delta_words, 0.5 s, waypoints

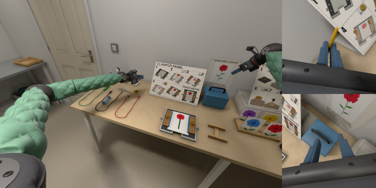R 646 351 748, -14 80 59, 89 -16 43, 40. L 9 492 941, 76 29 59, 24 71 -67, 6. Base. Head 25 35. Camera 659, 0 58 81, 100 0 0

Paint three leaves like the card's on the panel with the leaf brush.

R right 0 L left 32 down 39 away 87 ccw 9 tipleft 1 close 6 B500500500
